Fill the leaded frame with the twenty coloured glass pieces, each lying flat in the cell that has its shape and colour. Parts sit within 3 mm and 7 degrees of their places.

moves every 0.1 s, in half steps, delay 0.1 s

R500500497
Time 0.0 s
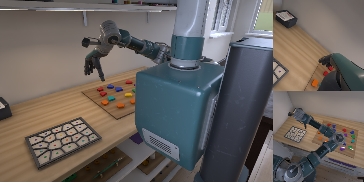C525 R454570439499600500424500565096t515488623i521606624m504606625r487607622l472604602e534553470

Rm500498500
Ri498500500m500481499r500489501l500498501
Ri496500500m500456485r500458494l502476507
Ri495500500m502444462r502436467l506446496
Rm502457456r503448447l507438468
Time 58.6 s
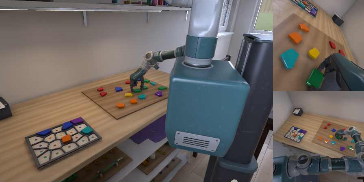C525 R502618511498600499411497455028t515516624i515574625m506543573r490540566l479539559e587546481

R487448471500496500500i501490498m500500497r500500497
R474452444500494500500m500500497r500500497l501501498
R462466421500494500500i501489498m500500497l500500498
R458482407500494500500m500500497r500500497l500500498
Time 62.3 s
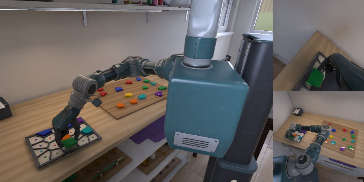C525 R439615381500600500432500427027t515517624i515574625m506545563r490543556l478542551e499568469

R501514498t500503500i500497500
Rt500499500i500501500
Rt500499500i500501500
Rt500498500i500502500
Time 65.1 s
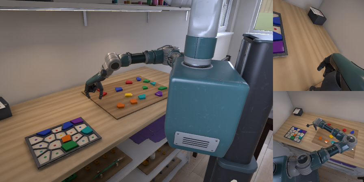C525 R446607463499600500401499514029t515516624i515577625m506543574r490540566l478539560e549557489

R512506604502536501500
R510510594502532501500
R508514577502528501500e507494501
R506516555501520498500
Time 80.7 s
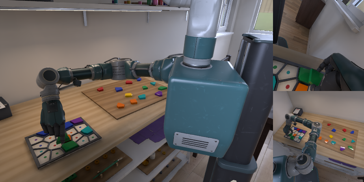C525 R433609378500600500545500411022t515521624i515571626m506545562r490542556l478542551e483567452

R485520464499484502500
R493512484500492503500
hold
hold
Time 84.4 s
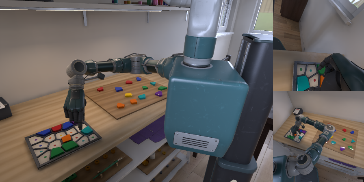C525 R448606403499600499512500401031t515515625i515579626m506543574r490540566l478539559e507565475

R557498591500538500500
R557498591498536499500
R557500591498536499500
R555500593501538498500
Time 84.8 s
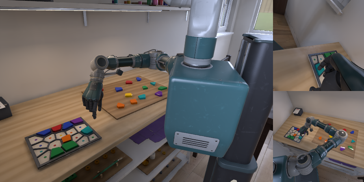C525 R460607423499600499484499401031t515515625i515579626m506543574r490540566l479539559e532562486

R555502593501538498500
R557504591500536500500
R556508589500536500500
R550512581500532500500
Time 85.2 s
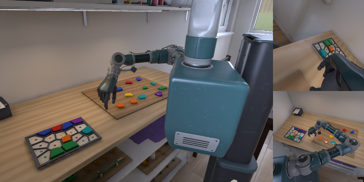C525 R472607443499600499457498410031t515515625i515579626m506543574r490540566l479539559e558555488

R542516569501528498500
R530518548501520498500
R518516528500514500500
R509508511
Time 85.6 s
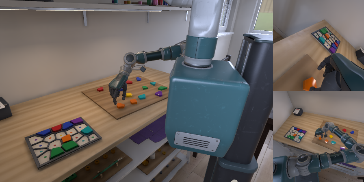C525 R481610458499600499440499420031t515515625i515579626m506543574r490540566l479539559e572549486

R504502501
hold
hold
R496512499
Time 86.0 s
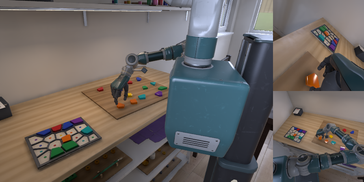C525 R482612460499600499437498422031t515515625i515579626m506543574r490540566l479539559e574548485

R490524499500502500500t500503500i500497500
R493530499t500505500i500495500
R498526499i500494500
R503516497t500505500i500494500
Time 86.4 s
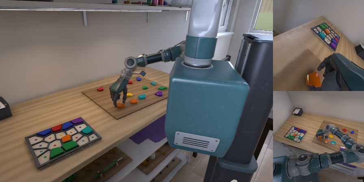C525 R480617460499600498437498423027t515518625i515576626m506543574r490540566l479539559e572549486

R501506498t500504500i500494500
R500500497t500504500i500493500
Rt500500499i500496500
Rt500504499i500495499
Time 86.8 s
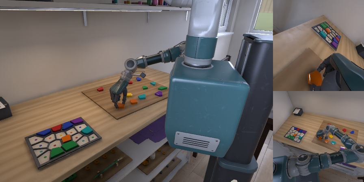C525 R480618460499600498437498423021t515521625i515570626m507543574r490540566l479539559e572550486

Rt500509498i501491497m500500497r500500497l500500498
R501496498t501511498
R501478498t501511498i501491498m500500497r500500497l501500497
R498458493t501511498m500500497r500500497
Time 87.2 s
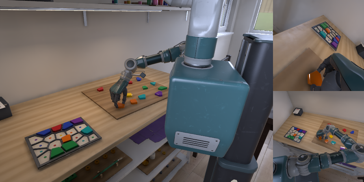C525 R480618460499600498437498423020t515521624i515569625m507544571r490540563l479539558e572550486

R482448477500506500500m500500497l501501498
R462452458500512500500i502490498m500500497r500500497l500500498
R441466440500514500500i502489498m500500497r500500497l500500498
R432482428500514500500m500500497l500500498
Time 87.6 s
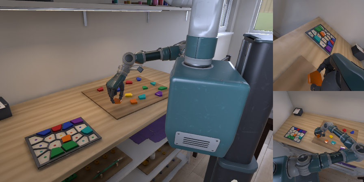C525 R475608455499600499433498426020t515522624i515570625m507544568r490540561l479540555e570550487

R428492424500516500500m500500497r500501497l500501498e421530510
R429496423500518500500e415524505
R429496423502518501500t501511498m500501498l500501498
R429498423502516501500
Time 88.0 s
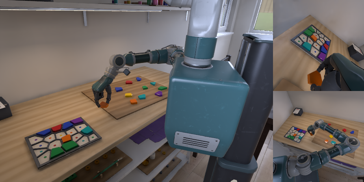C525 R459607439500600499424499435020t515522624i515569626m507544565r490541558l479540553e554556489

R429498423500516500500m500501498r500501499l500501499
R429500423500516500500
R429500423502518501500
R429498423502518501500r499501499
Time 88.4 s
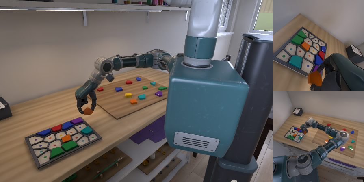C525 R444607423500600499417500444020t515522624i515569626m507545563r490542557l478541551e532562486

R429500423502516501500e403512460
R429502423502516501500e405508455
R429504425502516501500e410510448
R431510427502516501500e417514444
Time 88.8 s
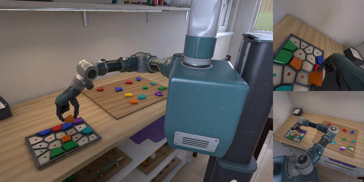C525 R428607407500600500411500455020t515522624i515569626m507545563r490542556l478541551e511565477

R440516434502514501500
R451522443500512500500
R467522462499510502500
R481518476500506503500
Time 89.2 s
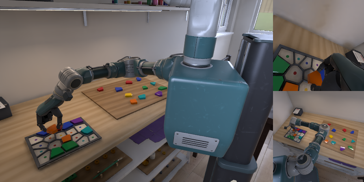C525 R416611394501600500407501464020t515522624i515569626m507545563r490542556l478541551e495568466

R492510488
hold
hold
hold
R503508500500502500500
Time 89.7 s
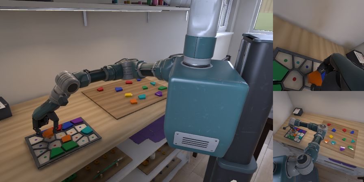C525 R414613393500600500406500465020t515522624i515569626m507545563r490542556l478541551e493570462

R502516501500504500500
R502522501
R501520498t501508499i500492498
R503514497t500503500i500497500
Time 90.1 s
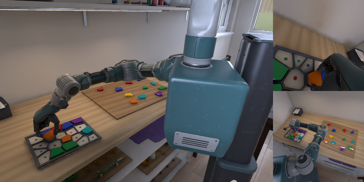C525 R414617393500600500406500467020t515522624i515569626m507545563r490542556l478541551e493571462

Rt500499500i500501500
Rt500499500i501501500
Rt500498500i501502500
Rt500498500i500502500
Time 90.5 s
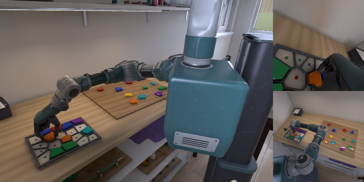C525 R414618393500600500406500467023t515520624i515571626m507545563r490542556l478541551e493572462

Rt500496500i500504500
Rt500497500
Rt500499500i500504500m500499504r500500503l500499502
R501494498i500502500m500499506r500499504l501498505
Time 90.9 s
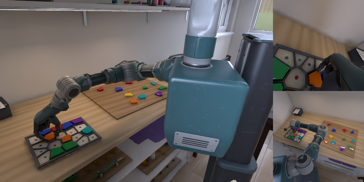C525 R414618393500600500406500467028t515517624i515575626m507545563r490542556l478541551e493572462

R501474498m500500507r501497504l500499504
R503452503500504500500t500498500i499502500m500500506r500499505
R518448531500518500500t500493500i499508500m500500506l500500502e513472522
R538456563500534500500t501491500i500509500r500500504e538472542
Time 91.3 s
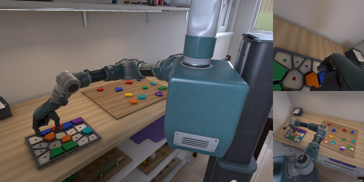C525 R414611394500600500405500469029t515516624i515577626m507544571r490540562l478540556e493570463

R556474589500546500500t500493500r500500502
R563486599500550500500r500500502l500500502
R569496602501552498500r500500502
R571498599501552498500
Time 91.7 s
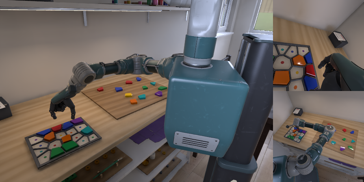C525 R426607413500600499400500502041t515508624i515585626m507544574r490540565l478540558e505566473

R575500597501552498500l501500501e581484544
R578500597501552498500
R580498595501550498500
R582500592501550498500l500499501
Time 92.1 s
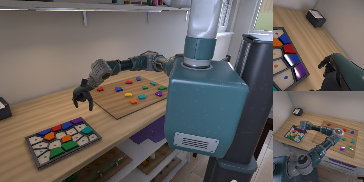C525 R442607434500600499408500539042t515508624i515585626m507544574r490540566l479540559e522564483

R586500590501552498500
R589500587501552498500
R590498586503552497500
R593500583503552497500
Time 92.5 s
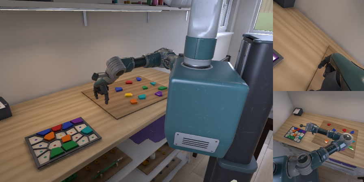C525 R460607454500600500429500570042t515508624i515585626m507544574r490540566l478539560e541561488

R595500579501552498500
R598500576501552498500
R600498573503550500500
R603498570503550500500
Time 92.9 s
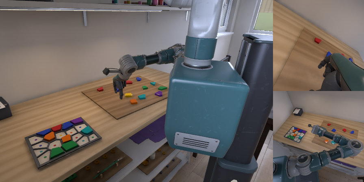C525 R480607471500600500460500592042t515508624i515585626m507544574r490540566l478539560e561555488

R605498567501552498500
R605498564501552498500
R608498561501550498500e588462467
R610500558500550500500
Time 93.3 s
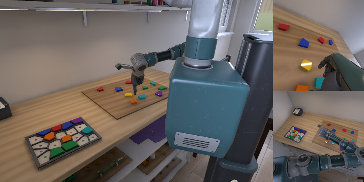C525 R502607486500600501497499600042t515508624i515585626m507544574r490540566l478539560e580546484

R610502555500552500500
R610506553501550498500
R599510544501546498500
R584516534501538498500
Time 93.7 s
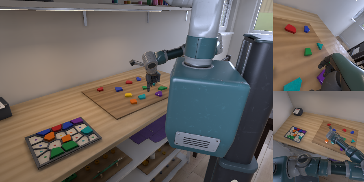C525 R526608498500600500533500594042t515508624i515585626m507544574r490540566l478539560e596538475

R559518523503528500500e527494481
R538516516501520498500
R518508507
hold
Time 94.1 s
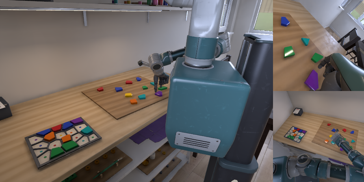C525 R537611502501600501551499586042t515508624i515585626m507544574r490540566l478539560e602536470

hold
hold
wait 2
R497500497
hold
